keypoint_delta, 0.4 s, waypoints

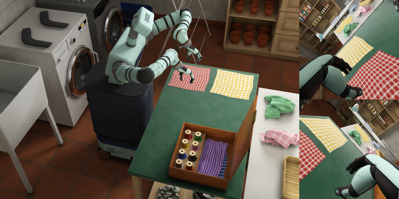R 157 1407 1618, 0 100 0, 95 0 -31, 46, tips 13 10 105, 17 68 105, 3 68 106. L 220 1406 1814, 0 100 0, -95 0 30, 46, tips 13 -10 105, 17 -68 105, 3 -69 106. Base. Camera 1550, -4 69 72, 100 5 0

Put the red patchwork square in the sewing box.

R500500500500500500500500500t500500500i500500500m500500500 L500500500500500500500500500t500500500i500500500 B492576501
